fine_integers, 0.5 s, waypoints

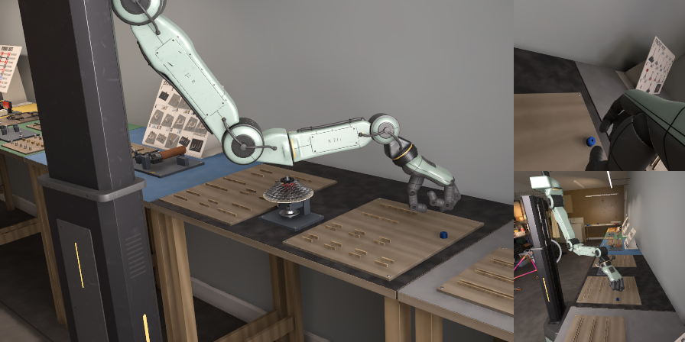R 544 -483 65, -1 1 -100, 56 -83 -1, 15, tips 22 33 129, 23 80 131, 8 53 90, -13 48 79. Base. Camera -893 -1220 691, 70 65 -29, 66 -75 -8
54439,-48297,6500,-29965,-9130,53,1451,2233,3257,12905,2340,7972,13054,806,5263,8974,-1327,4830,7944,0,0,0

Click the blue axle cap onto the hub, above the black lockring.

55136,-51155,5844,-30090,-9141,13,1476,2226,3186,12924,2320,7955,13044,805,5265,9009,-1326,4827,7893,-3,1,-2
